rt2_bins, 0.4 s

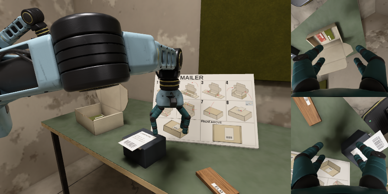R 497 -374 128, 1 1 -100, -72 69 0, 78, tips 19 -47 131, 19 47 131, -19 47 131, -19 -47 131. L 388 242 344, 37 0 -93, 39 91 16, 77, tips 19 47 131, 19 -47 131, -19 -47 131, -19 47 131. Base. Camera 91 -697 374, 66 70 -26, 72 -69 -4

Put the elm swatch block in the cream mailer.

0 130 51 125 128 128 166 77 128 128 128 128 128 128 128 128 128 128 128 128 128 128 128 128 128 128 78 128 128 128 128 128 128 128 128 128 128 128 128 128 128 128
